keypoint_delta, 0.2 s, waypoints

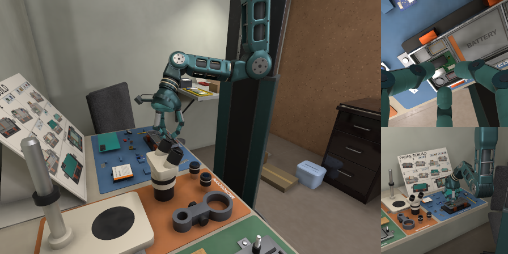R -77 288 630, 0 100 0, 52 0 85, 27, tips 0 -21 153, 19 11 153, -19 11 153. Base. Camera 1160, 1 38 92, 100 -2 0

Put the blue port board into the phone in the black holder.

R500498501500500498500501498t500500500i500500500m500500500
